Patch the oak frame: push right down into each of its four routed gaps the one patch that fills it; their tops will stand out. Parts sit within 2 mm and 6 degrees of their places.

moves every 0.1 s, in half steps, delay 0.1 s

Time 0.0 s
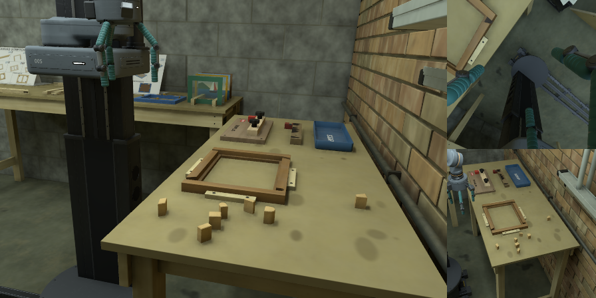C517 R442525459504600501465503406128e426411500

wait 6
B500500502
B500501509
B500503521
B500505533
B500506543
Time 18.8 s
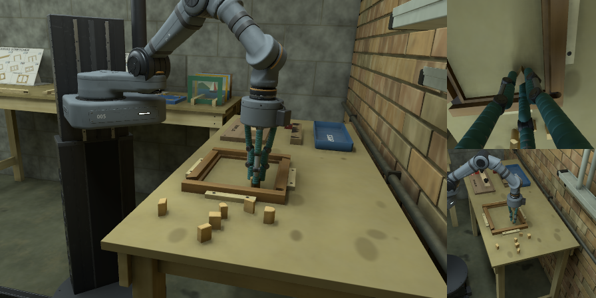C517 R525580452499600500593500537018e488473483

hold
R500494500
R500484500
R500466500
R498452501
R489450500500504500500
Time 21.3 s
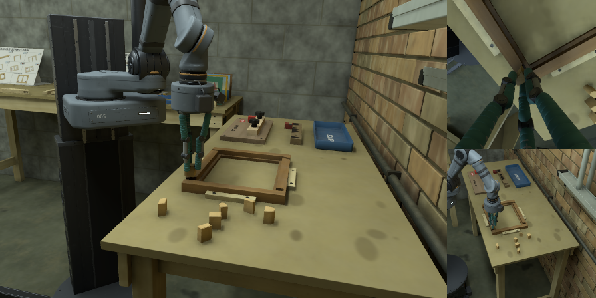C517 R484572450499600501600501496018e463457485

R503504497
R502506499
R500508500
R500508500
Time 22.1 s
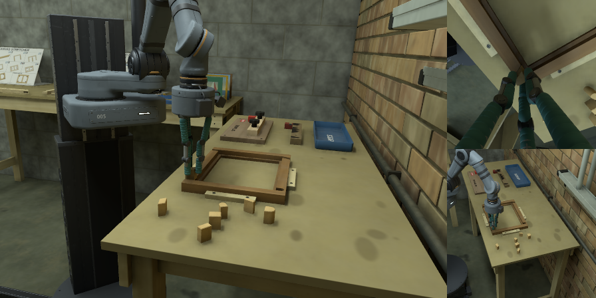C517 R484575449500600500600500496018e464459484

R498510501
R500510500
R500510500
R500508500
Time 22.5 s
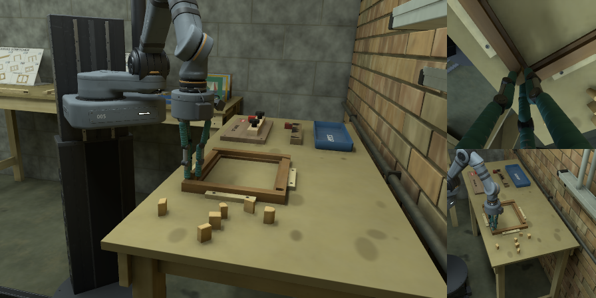C517 R484577449500600500600500496018e465459483

R500506500
R500508500
hold
R502500499
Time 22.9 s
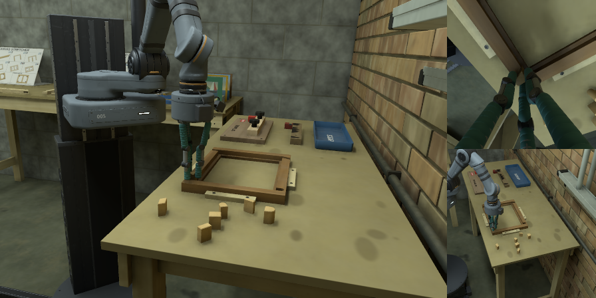C517 R484578449500600500600500496018e465460483

R499500498
hold
R498500501
hold
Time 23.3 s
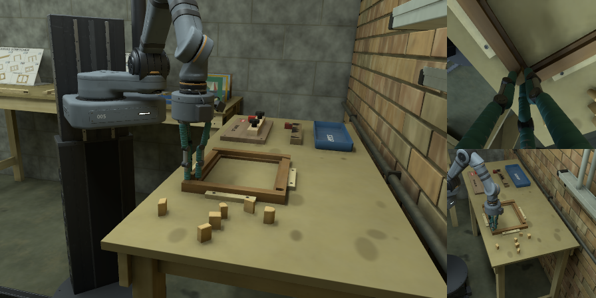C517 R484578449500600500600500496018e465460483

hold
R500500500500500500510
R500500500500500500507
hold
hold
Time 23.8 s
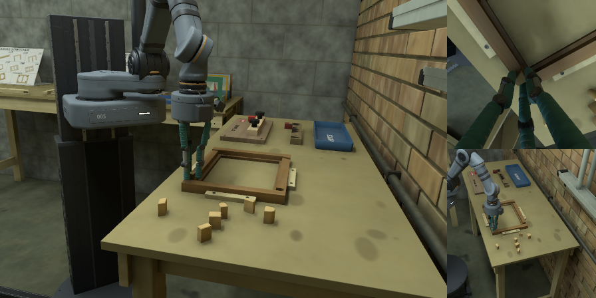C517 R484578449500600500600500496023e465460483

hold
hold
R500496500500500500510
R500488500
R498476496500502500500
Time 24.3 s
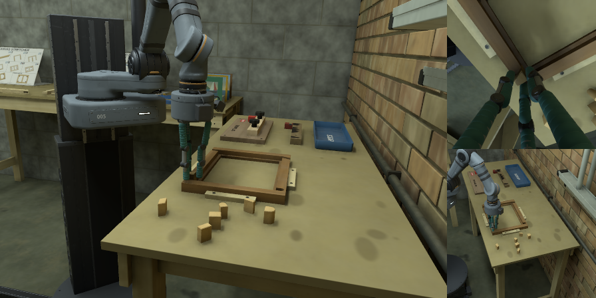C517 R484577449500600500600500496026e465459483

R496468491500504500500
R489472468500510500500
R480484441500518500500
R470494411500526500500
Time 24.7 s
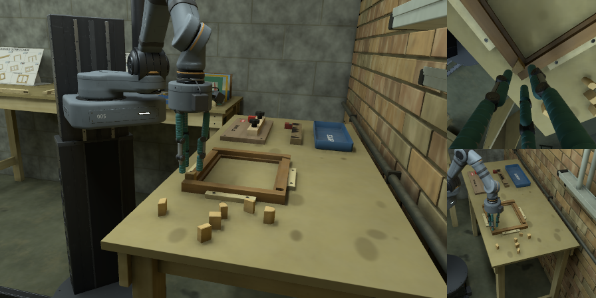C517 R482571444500600499600500490035e462457484

R462500388500532500500
R462502386499534498500
R464504398499532498500
R475508430499522498500
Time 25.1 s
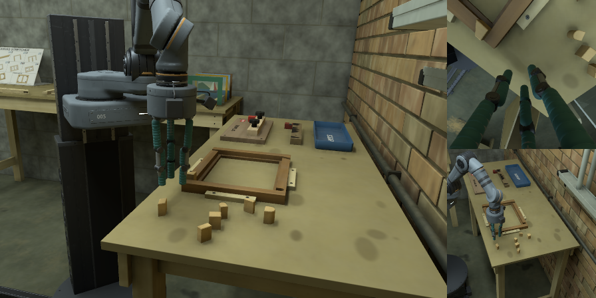C517 R475571422500600500594500467035e458462469

R487510458499512498500
R495508483
R498504494497502499500
R500502500
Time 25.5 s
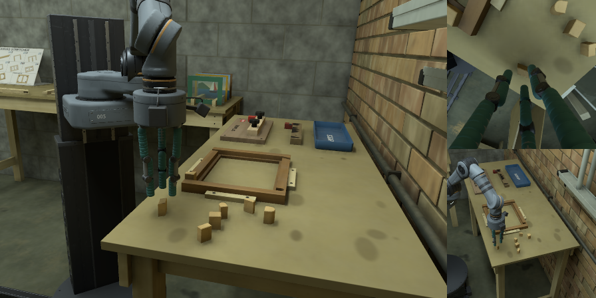C517 R472573413501600500591499459035e456466460

hold
hold
R500506500
R501514502
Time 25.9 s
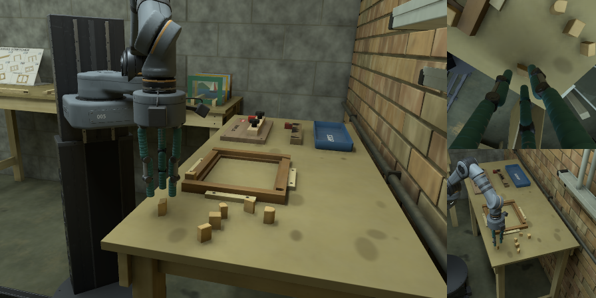C517 R472573413501600500591499459035e456466460

R501524502
R503532501500500500492
R502528499
R500518500
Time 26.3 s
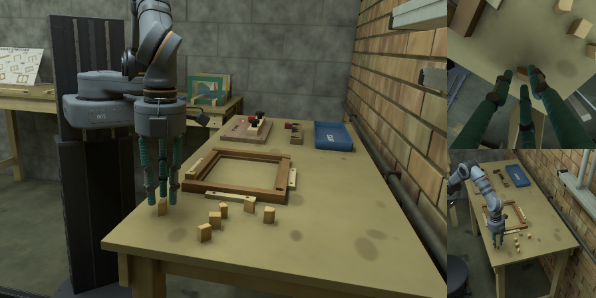C517 R472579414501600500591499459031e457468458

hold
hold
R500500500
R500502500500500500473
hold
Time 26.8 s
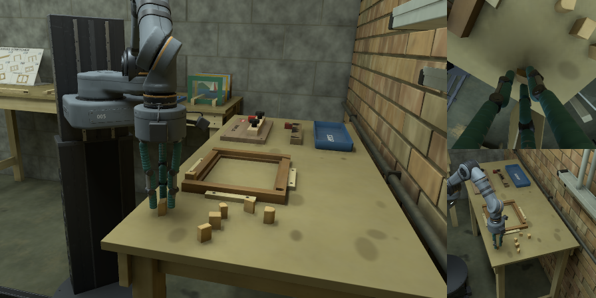C517 R472580414501600500591499459027e457469458

hold
hold
hold
hold
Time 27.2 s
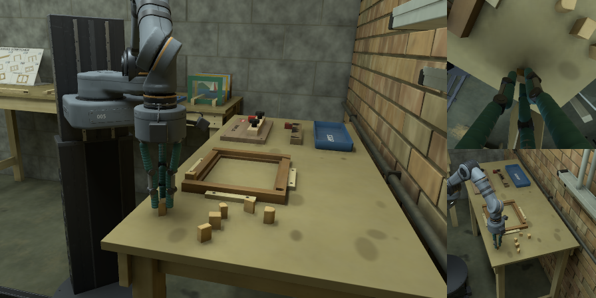C517 R472580414501600500591499459018e457469457

hold
hold
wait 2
R500492500
R501484502
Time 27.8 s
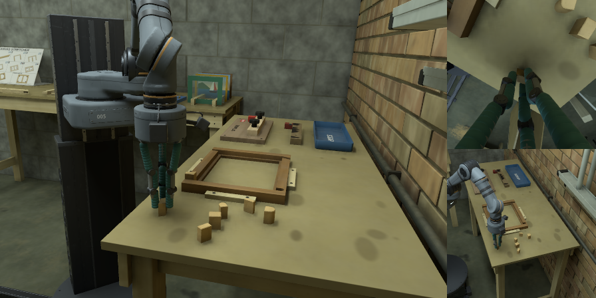C517 R472580414501600500591499459017e457469457

R504466505
R512452513501496502500
R531450533501490502500
R553458556500482500500
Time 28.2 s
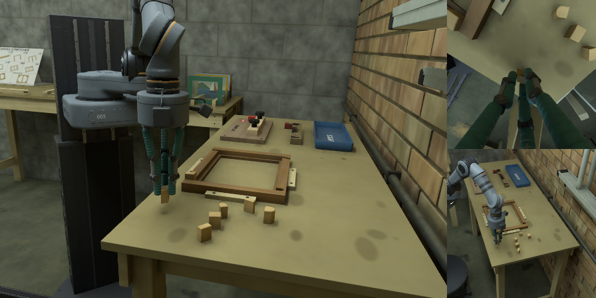C517 R475571417501600500593499462017e458464463

R573476578500476500500
R585490590501472502500
R589498595501470502500
R592500596502470499500
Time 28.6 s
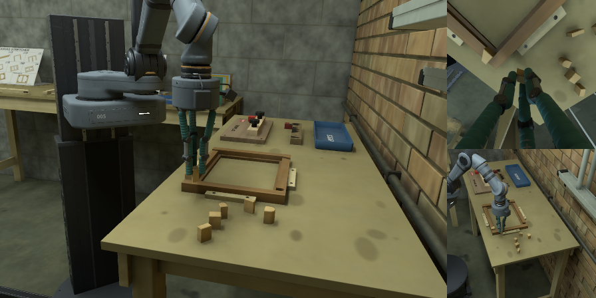C517 R490567433500600499598499479017e464461474

R591502599502470499500
R592502596502470499500
R592500596502470499500
R591500594502470499500
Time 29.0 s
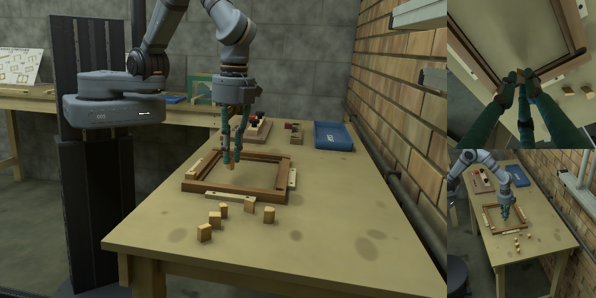C517 R510568454500600500600500501017e474461487

R592500596500470500500
R592500596500470500500e548518558
R592500598501470497500e548524558
R590502597501470497500
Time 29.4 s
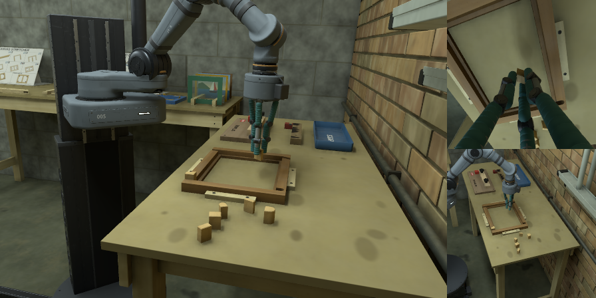C517 R530567476499600500597501524017e484464499

R585506590501472497500
R580510584502474499500
R561516564502480499500
R541522542501486497500
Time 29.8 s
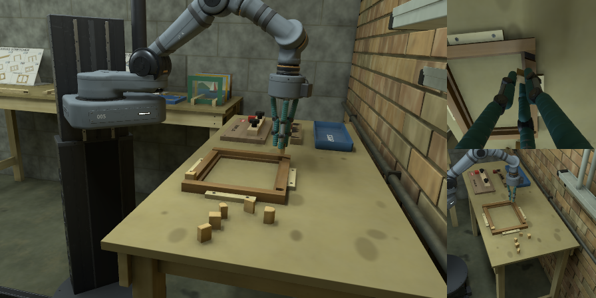C517 R548569495499600501590501543017e495471509

R520520518
R506512504
hold
R500502500500500500500
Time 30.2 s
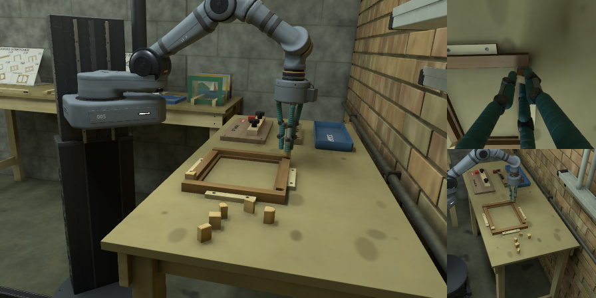C517 R551573499500600501588499547017e499475512

hold
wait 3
R499500498
hold
R499500498
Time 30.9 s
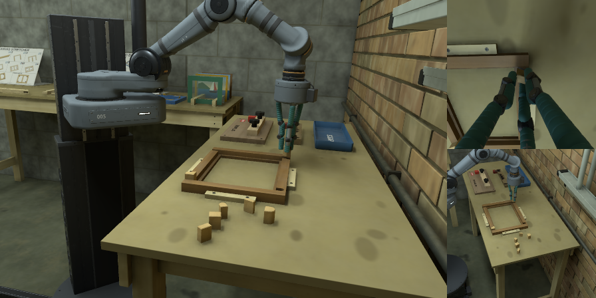C517 R552573499500600501588499547017e499475511

hold
hold
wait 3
R502504499500498500500
R502506499
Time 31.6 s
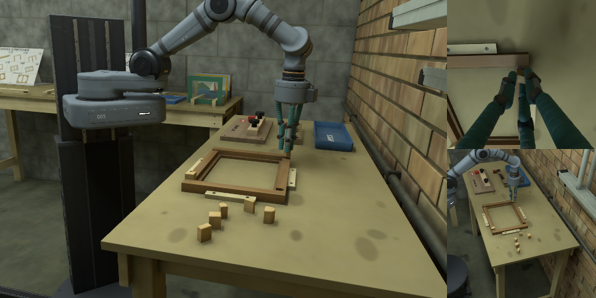C517 R551573499500600501588499547017e499475511

R500506500
R500506500
R501506502
R501508502
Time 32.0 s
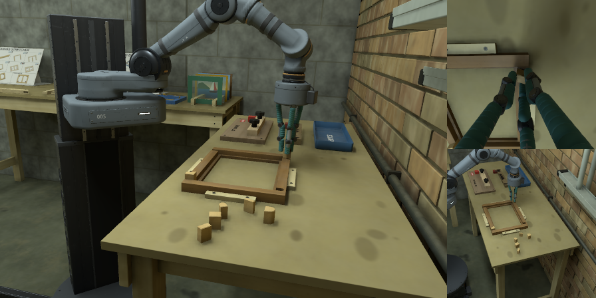C517 R552574499500600501588500548017e500475511

R498510501
R498510501
R500510500
R500510500
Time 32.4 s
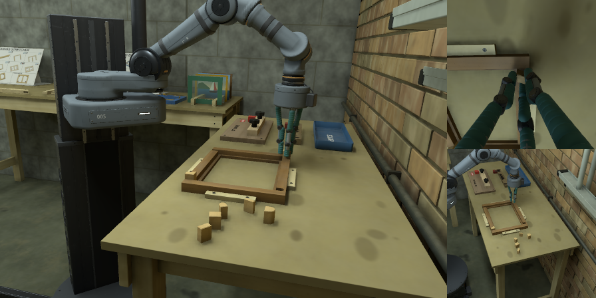C517 R551576499500600501588499548017e500476511

R500510500
R500508500
R500506500
R500504500
